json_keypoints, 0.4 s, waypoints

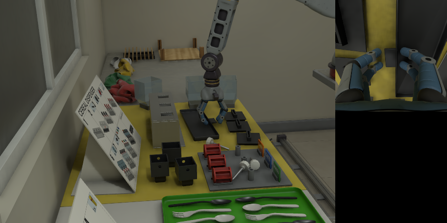R 694 -221 19, 0 0 -100, 100 7 0, 41, tips 18 -29 146, 18 29 147, -18 28 147, -18 -28 147. Base. Camera 973 1463 649, -5 -94 -33, -100 7 -4
{"arm": {"points": [693.8, -220.9, 138.8, 663.7, -223.3, 18.7, 724.8, -219.3, 18.9], "thumb": [18.4, -28.6, 146.3], "index": [18.4, 28.5, 146.5], "middle": [-18.4, 28.5, 146.6], "ring": [-18.4, -28.5, 146.6]}, "base": [0.0, 0.0, 0.000]}

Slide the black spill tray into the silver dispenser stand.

{"arm": {"points": [693.6, -221.0, 138.9, 668.9, -223.0, 18.8, 719.3, -219.8, 19.0], "thumb": [18.4, -23.4, 146.2], "index": [18.4, 22.1, 146.5], "middle": [-18.4, 21.9, 146.5], "ring": [-18.4, -21.9, 146.5]}, "base": [0.0, -0.2, 0.000]}
